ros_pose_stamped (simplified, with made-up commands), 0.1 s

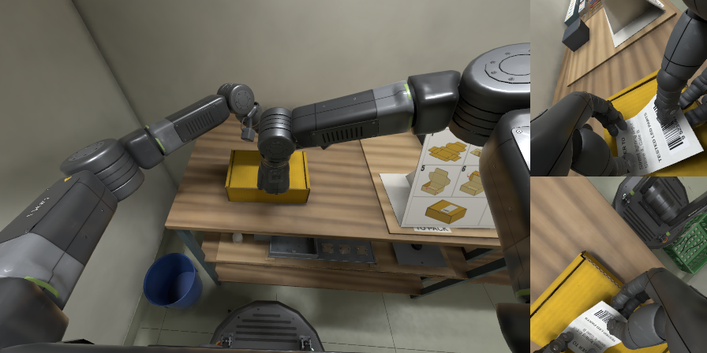R 464 -18 928, 74 7 -67, -67 -7 -74, 0, tips 15 39 124, 24 54 125, 5 51 126, -10 43 56, -22 42 51. L 544 -18 912, 0 1 -100, -18 98 1, 30, tips 15 -24 124, 24 -70 125, 6 -69 125, -10 -40 66, -21 -39 60. Base. Head 2 50. Camera 80 2 1402, 62 2 -79, 3 -100 0
right_pose: {position: {x: 0.4639, y: -0.0183, z: 0.9284}, orientation: {x: -0.679, y: 0.612, z: -0.273, w: 0.301}}
right_gripper: {position: 0.0000}
right_thumb: {thumb_x: 0.0150, thumb_y: 0.0389, thumb_z: 0.1240}
right_index: {index_x: 0.0240, index_y: 0.0544, index_z: 0.1247}
right_middle: {middle_x: 0.0050, middle_y: 0.0514, middle_z: 0.1259}
right_ring: {ring_x: -0.0103, ring_y: 0.0427, ring_z: 0.0557}
right_little: {little_x: -0.0221, little_y: 0.0420, little_z: 0.0511}
left_pose: {position: {x: 0.5444, y: -0.0179, z: 0.9121}, orientation: {x: 0.089, y: -0.996, z: -0.003, w: 0.000}}
left_gripper: {position: 0.0303}
left_thumb: {thumb_x: 0.0154, thumb_y: -0.0242, thumb_z: 0.1242}
left_index: {index_x: 0.0240, index_y: -0.0696, index_z: 0.1252}
left_middle: {middle_x: 0.0063, middle_y: -0.0693, middle_z: 0.1250}
left_ring: {ring_x: -0.0099, ring_y: -0.0401, ring_z: 0.0662}
left_little: {little_x: -0.0213, little_y: -0.0393, little_z: 0.0597}
base: {forward: 0.0000, left: 0.0000, turn_left: 0.000}
head: {pan: 0.030, tilt: 0.881}

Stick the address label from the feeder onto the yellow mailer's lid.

right_pose: {position: {x: 0.4641, y: -0.0180, z: 0.9285}, orientation: {x: -0.679, y: 0.612, z: -0.272, w: 0.301}}
right_gripper: {position: 0.0049}
right_thumb: {thumb_x: 0.0150, thumb_y: 0.0349, thumb_z: 0.1240}
right_index: {index_x: 0.0240, index_y: 0.0584, index_z: 0.1247}
right_middle: {middle_x: 0.0039, middle_y: 0.0570, middle_z: 0.1259}
right_ring: {ring_x: -0.0104, ring_y: 0.0429, ring_z: 0.0553}
right_little: {little_x: -0.0217, little_y: 0.0421, little_z: 0.0513}
left_pose: {position: {x: 0.5440, y: -0.0170, z: 0.9066}, orientation: {x: 0.088, y: -0.996, z: -0.002, w: 0.001}}
left_gripper: {position: 0.0315}
left_thumb: {thumb_x: 0.0152, thumb_y: -0.0239, thumb_z: 0.1248}
left_index: {index_x: 0.0240, index_y: -0.0697, index_z: 0.1252}
left_middle: {middle_x: 0.0063, middle_y: -0.0699, middle_z: 0.1252}
left_ring: {ring_x: -0.0101, ring_y: -0.0404, ring_z: 0.0662}
left_little: {little_x: -0.0208, little_y: -0.0390, little_z: 0.0596}
base: {forward: 0.0000, left: 0.0001, turn_left: 0.000}
